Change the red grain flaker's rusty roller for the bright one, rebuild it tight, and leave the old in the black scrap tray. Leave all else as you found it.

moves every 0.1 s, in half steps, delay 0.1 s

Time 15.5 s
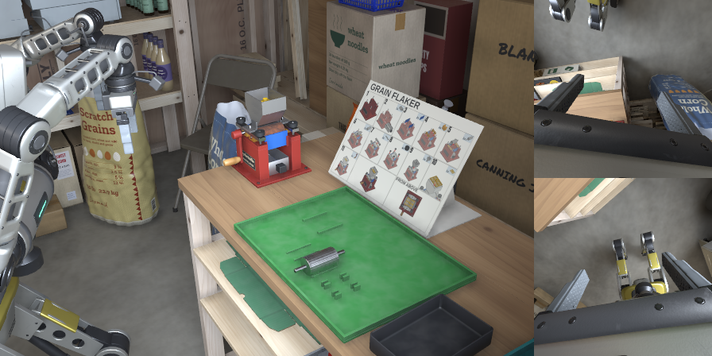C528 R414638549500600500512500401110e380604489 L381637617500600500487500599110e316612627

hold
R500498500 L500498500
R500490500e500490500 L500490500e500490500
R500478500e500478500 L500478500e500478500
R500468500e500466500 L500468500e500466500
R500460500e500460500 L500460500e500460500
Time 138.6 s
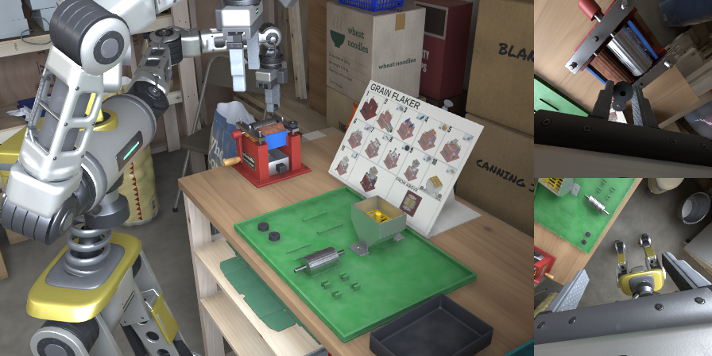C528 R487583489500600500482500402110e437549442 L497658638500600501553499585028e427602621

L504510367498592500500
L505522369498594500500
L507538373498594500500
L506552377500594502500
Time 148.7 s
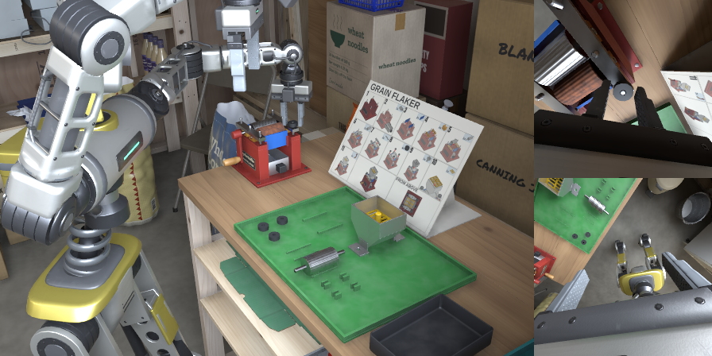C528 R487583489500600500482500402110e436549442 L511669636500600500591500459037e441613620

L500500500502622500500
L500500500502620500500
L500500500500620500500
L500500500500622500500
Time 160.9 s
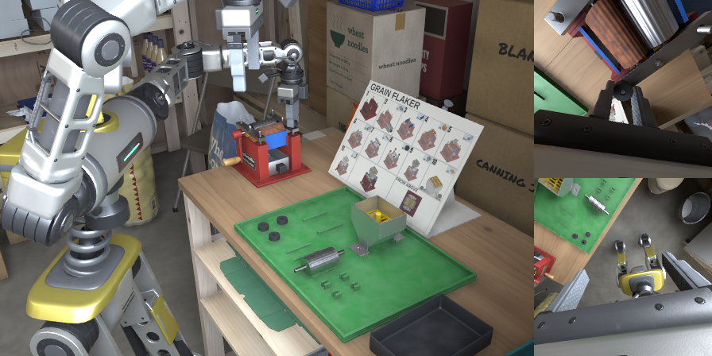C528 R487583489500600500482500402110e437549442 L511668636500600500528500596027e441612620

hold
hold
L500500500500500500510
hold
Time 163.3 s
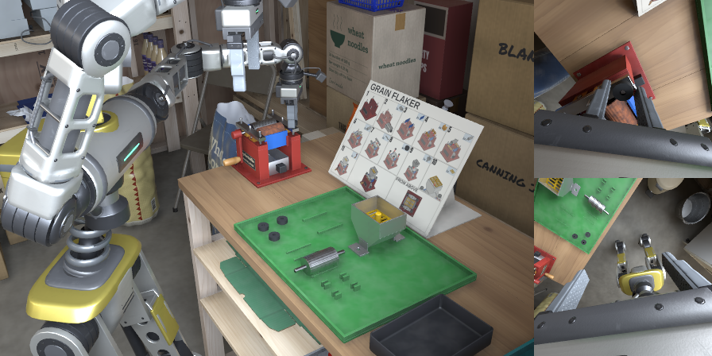C528 R487583489500600500482500402110e437549442 L511668636500600500469500405037e441612620

L500500500500622500500
L500500500500622500500
L500500500500622500500
L500500500500622500500
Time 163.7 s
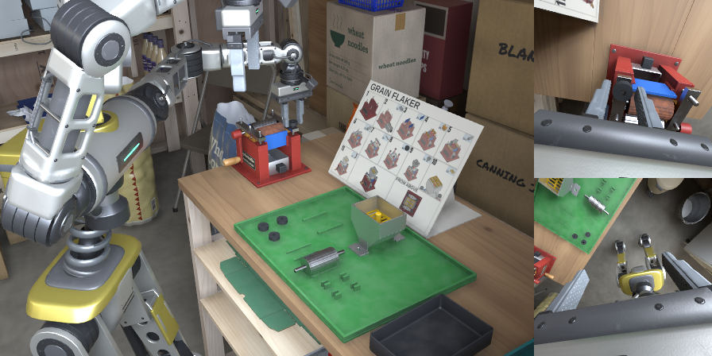C528 R487583489500600500482500402110e437549442 L511668636500600500407500464037e441612620

L500500500500622500500
L500500500500622500500
L500500500500622500500
L500500500500622500500
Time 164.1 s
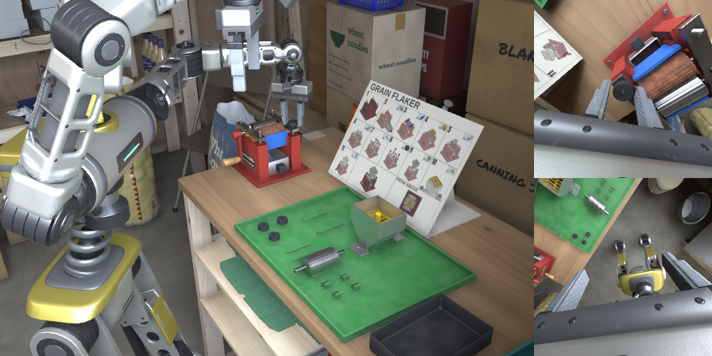C528 R487583489500600500482500402110e437549442 L511668636500600500414500551037e441612620

L500500500500612500500
L500500500502572500500
hold
hold
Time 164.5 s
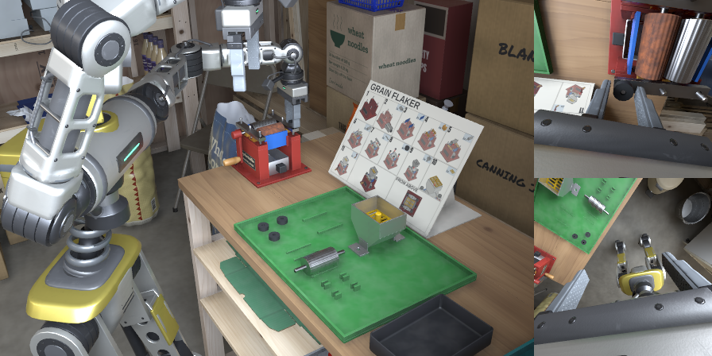C528 R487583489500600500482500402110e437549442 L511668636501600500463500593037e441611620

hold
L500500502500500500463
hold
L500500500
hold
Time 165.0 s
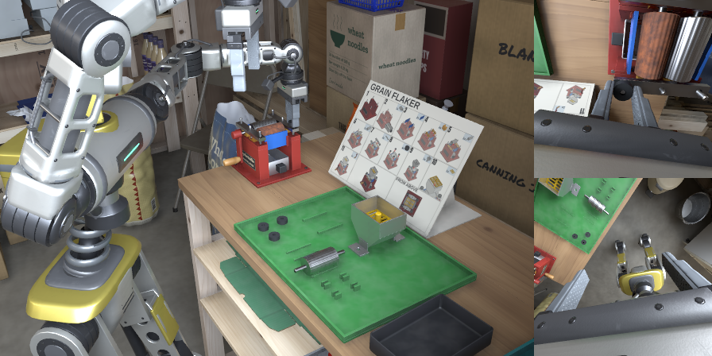C528 R487583489500600500482500402110e437549442 L511668636500600500463500593027e441611620

L500500500500474500500
L500500500500426500500
L500500500498390500500
L500500500498380500500
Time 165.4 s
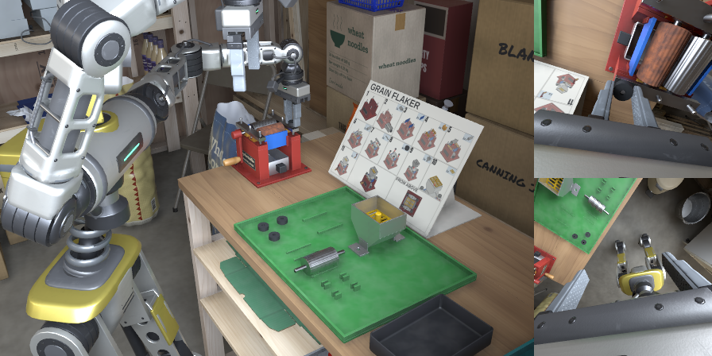C528 R487583489500600500482500402110e437549442 L511668636500600501433500574027e441611620

L500500500500378500500
L500500500500378500500
L500500500500378500500
L500500500500378500500
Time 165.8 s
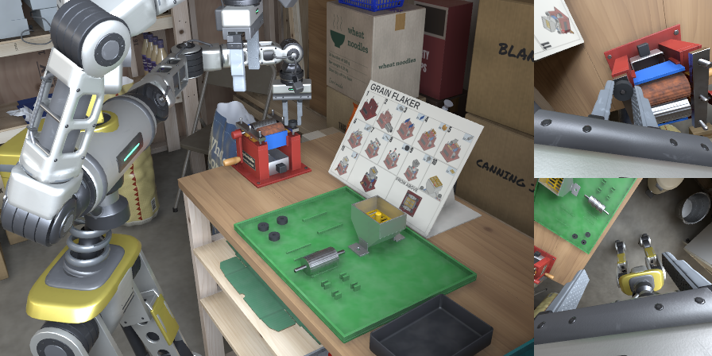C528 R487583489500600500482500402110e437549442 L511668636500600500400500494027e441612620

L500500500500378498500
L500500500500378498500
L500500500500378500500
L500500500500378500500
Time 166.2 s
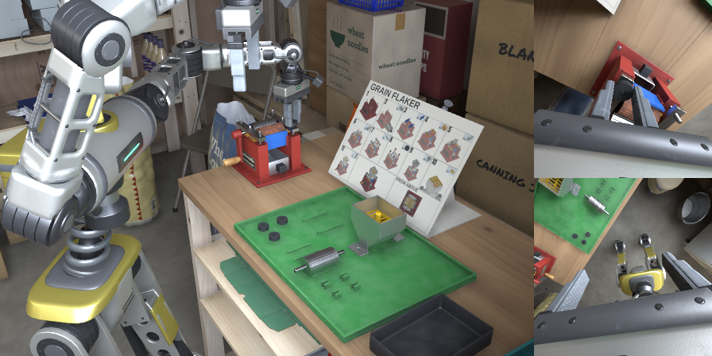C528 R487583489500600500482500402110e437549442 L511668636500600500442500418027e441611620

L500500500500378500500
L500500500500378500500
L500500500500378500500
L500500500500380500500
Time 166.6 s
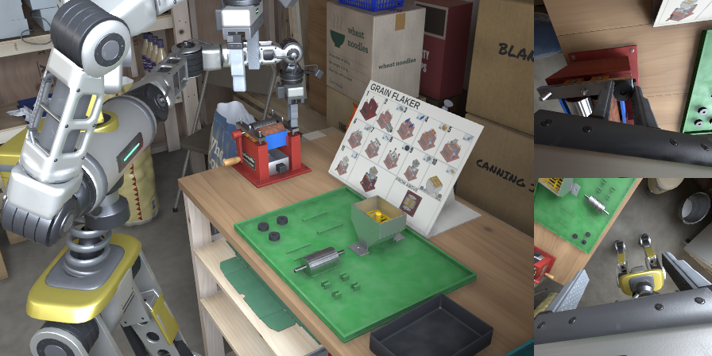C528 R487583489500600500482500402110e437549442 L511668636500600500528500404027e441611620

L500500500500378500500
L500500500500378500500
L500500500500378500500
L500500500500378500500
